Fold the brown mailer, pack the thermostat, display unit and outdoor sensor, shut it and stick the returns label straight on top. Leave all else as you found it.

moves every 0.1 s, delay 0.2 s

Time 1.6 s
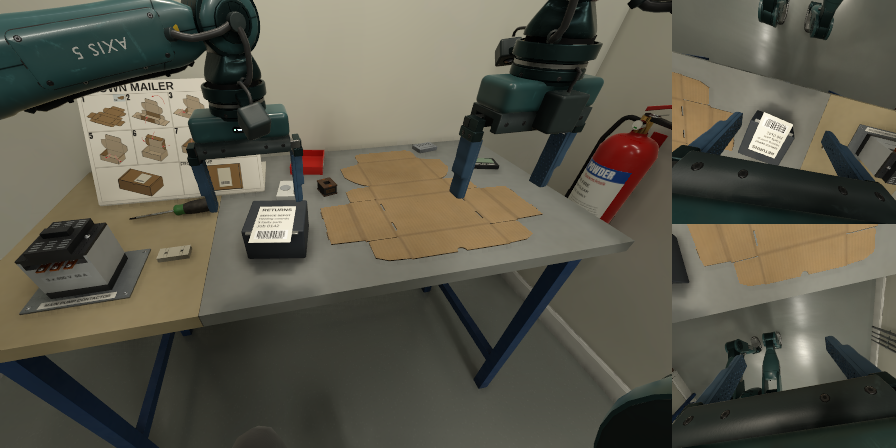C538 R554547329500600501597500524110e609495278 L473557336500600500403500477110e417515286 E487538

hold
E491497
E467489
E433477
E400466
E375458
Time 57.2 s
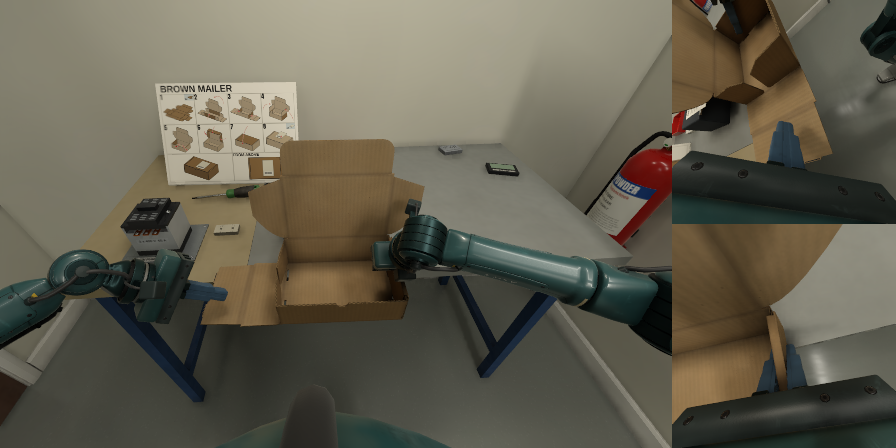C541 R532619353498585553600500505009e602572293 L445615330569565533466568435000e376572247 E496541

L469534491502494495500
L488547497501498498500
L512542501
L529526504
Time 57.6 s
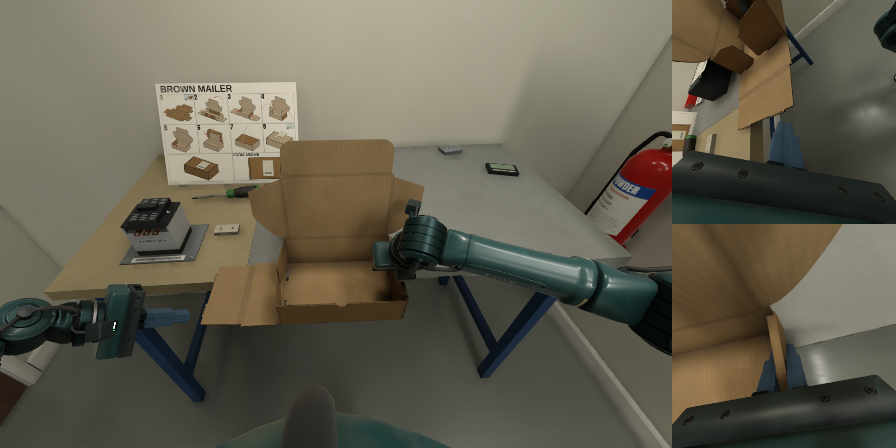C541 R532619353498585553600500505009e602572293 L429623325570557543479574436000e371567233 E496541

L531501505501501501500
L525480504502502501500
L518467503503503501500
L517462502503505499500
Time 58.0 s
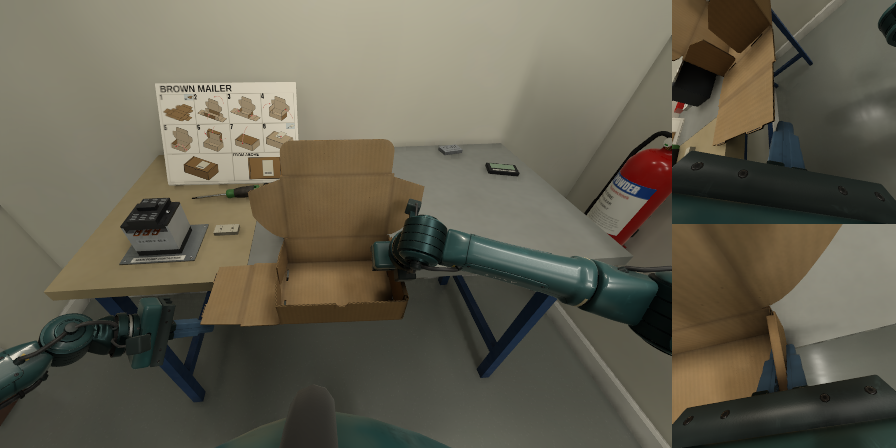C541 R532619353498585553600500505009e602572293 L438634326570557543479575437000e376576236 E496541

L518464502504507497500
L520469503505508497510
L523474505508509498507
L525478508510510499510
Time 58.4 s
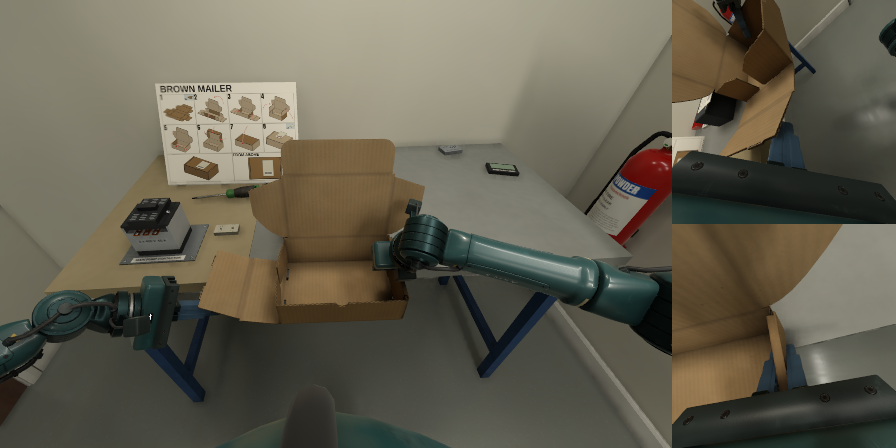C541 R532619353497585553600500505009e602572293 L446618327574553541475579443000e374572238 E496541

L527484511513511503500
L529490514516511506521
L529497517518510511500
L525500520519509515524
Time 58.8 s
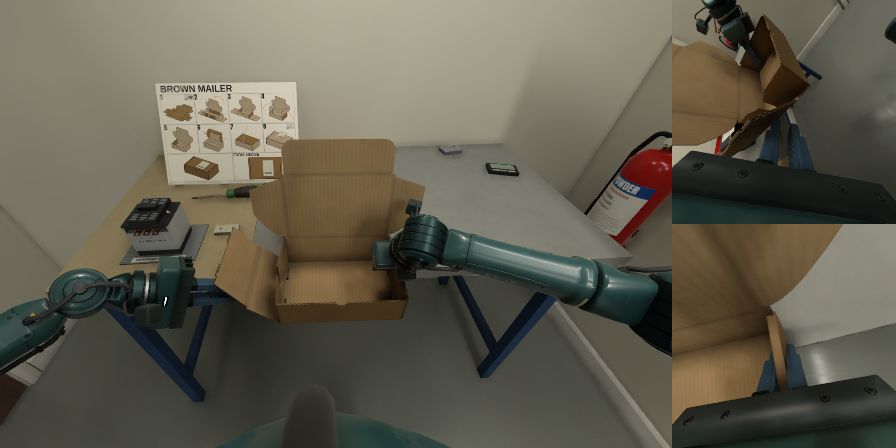C541 R532619353498585553600500505009e602572293 L457609330579548537466586461017e377576243 E496541

L518495523519508520500
L510489523518506523518
L507485522516504526500
L508486520513502528513
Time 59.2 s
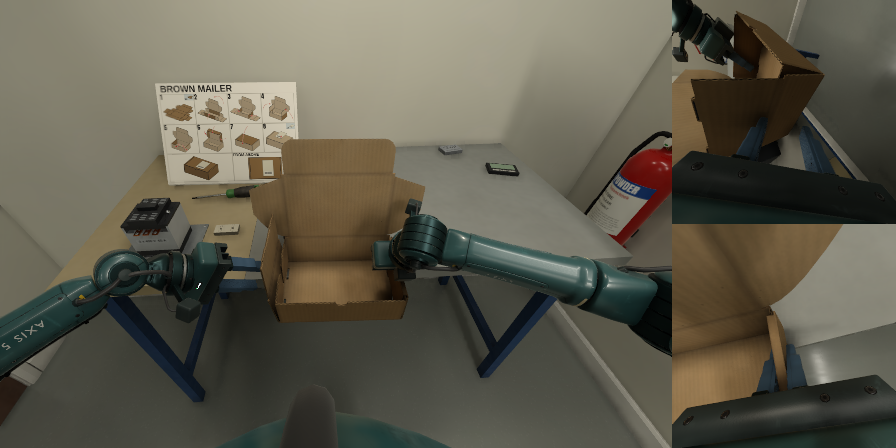C541 R532619353498585553600500504009e602572293 L466608338572556541442581491050e382580253 E496541

L514492517511500530500
L521500513508498530505
L522510509506496530500
L517518506504495530493
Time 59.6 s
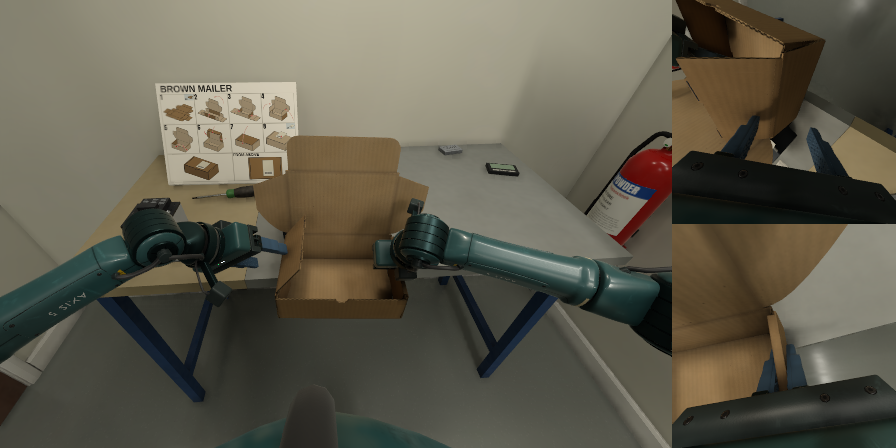C541 R532619353497585553600501503009e602572293 L470603345546572552414551505069e387577267 E496541

L509526506499494529500
L502530508495493526482
L495533511494495517500
L490531512495497508482
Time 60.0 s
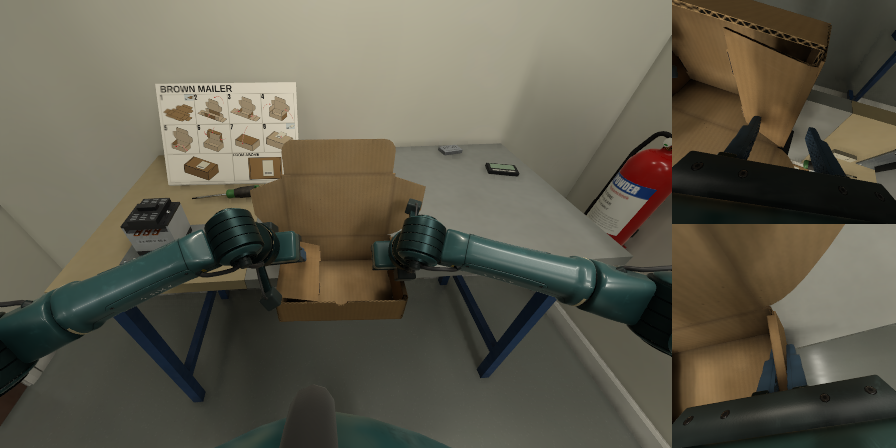C541 R532619354499585553600499504009e601572294 L476609348510582556401512500058e403578283 E496541

L488520508497498503500
L491511503498499501462
L494505501
hold
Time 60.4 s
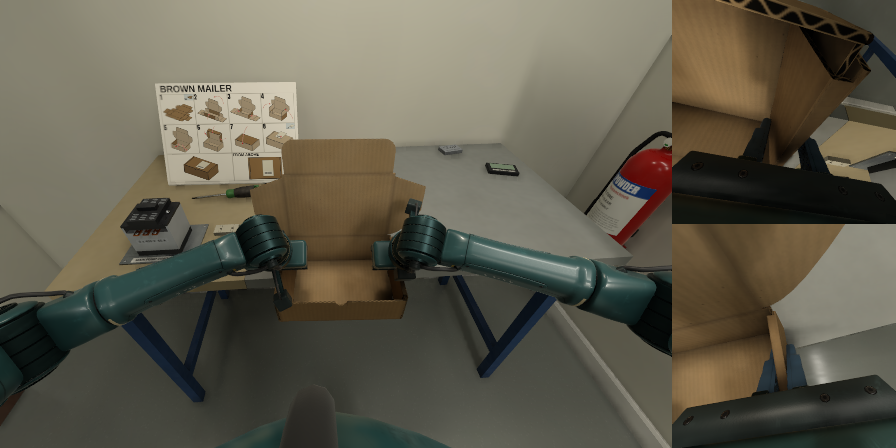C541 R532619353499585553600499504009e601572294 L474618352498585552400501496033e409579287 E496541

hold
hold
L495505502
hold
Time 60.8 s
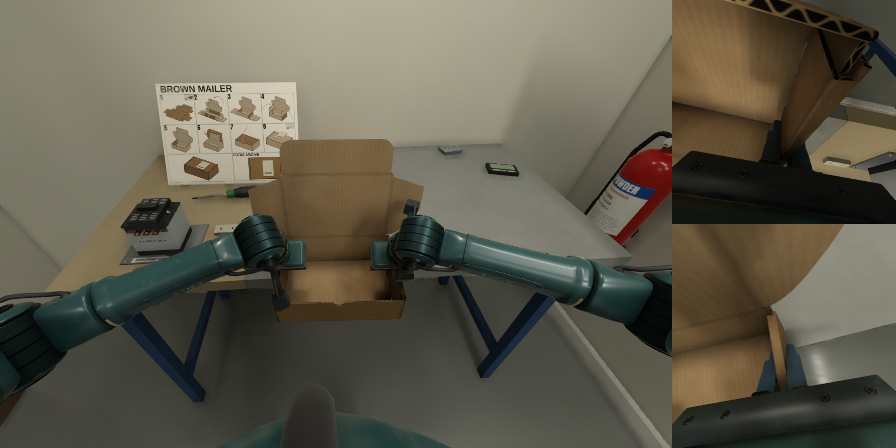C541 R531619353499585553600499504009e601573294 L473618352499586552400501496009e409579286 E496541

hold
R501496499 L497495501
R500485500 L499484501
R500473501 L500472502
R500467499 L500467501
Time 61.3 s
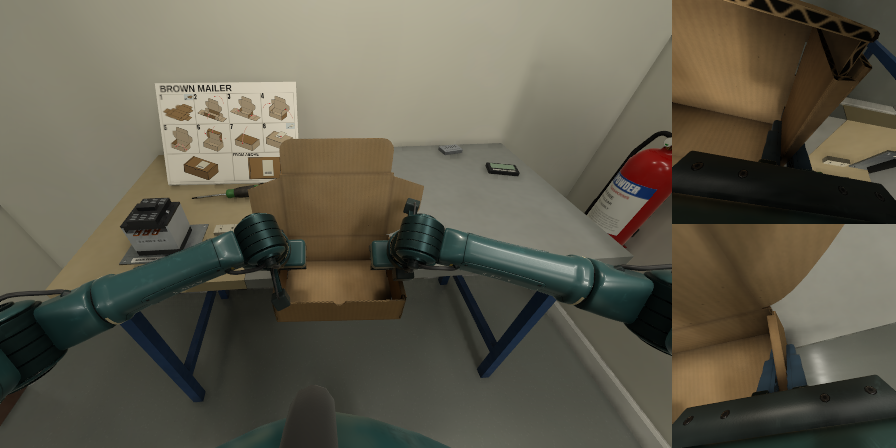C541 R531619353499585552600499504009e601572294 L473618351498586551400500496009e409578286 E496541

R500466499 L499466501
R499466500 L499466501e501489506
R499467499 L499466501501499500500e502490506
R501468498499500501500 L501468501501500500500
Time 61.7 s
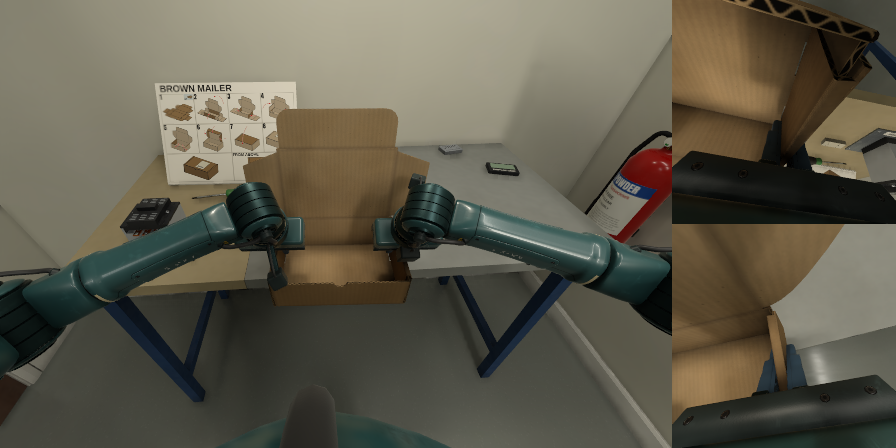C541 R531604353498585552600499504009e601567296 L473604351498586551400500496009e409573290 E496541

R508478490499505501500 L508478503501505500500
R515488481499511500500 L516488506501511500500
R520497475499515500500 L522496507501515500500
R520500473499515501500 L525499507501515500500
